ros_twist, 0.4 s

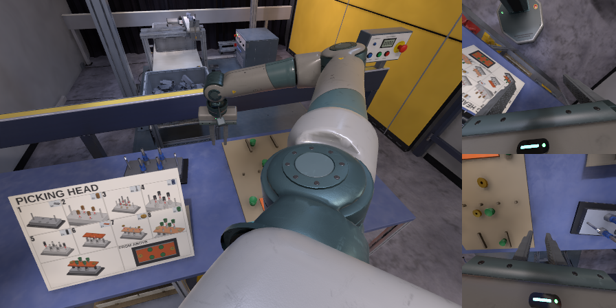R 430 -622 157, 8 -15 -99, 87 48 0, 34. L 498 154 367, 0 0 -100, 0 100 0, 128. Base. Head -62 45. Camera 93 -75 721, 33 -63 -70, -89 -46 0

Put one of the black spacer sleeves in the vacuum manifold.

right_twist: {linear: {x: -0.172, y: -0.158, z: -0.024}, angular: {x: 0.09, y: 0.03, z: -0.40}}
right_gripper: {position: 0.034}
left_twist: {linear: {x: 0.000, y: 0.000, z: 0.000}, angular: {x: 0.00, y: 0.00, z: 0.00}}
left_gripper: {position: 0.128}
cmd_vel: {linear: {x: 0.000, y: 0.000}, angular: {z: 0.000}}
head: {pan: 0.00, tilt: 0.00}
